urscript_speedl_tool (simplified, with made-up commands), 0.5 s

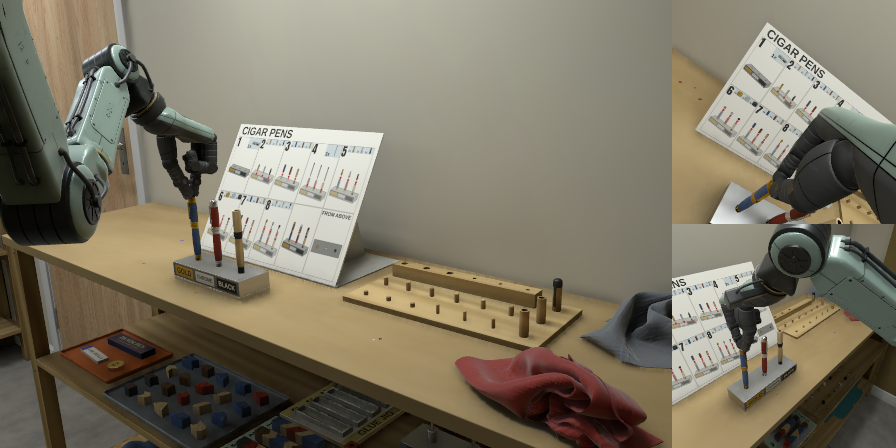R -281 234 1190, 4 100 4, 73 -6 68, 0, tips 19 47 149, 23 61 150, 8 53 82, -13 49 73. Camera 414, -1 26 97, 100 4 0

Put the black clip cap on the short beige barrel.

speedl(in_tool([-0.010, 0.003, -0.041, 0.00, 0.00, 0.00]), a=5)
rq_move(255)
set_thumb([0.000, 0.004, -0.001])
set_index([0.001, -0.002, -0.001])
set_middle([0.000, 0.000, -0.004])
set_ring([0.000, 0.002, -0.002])
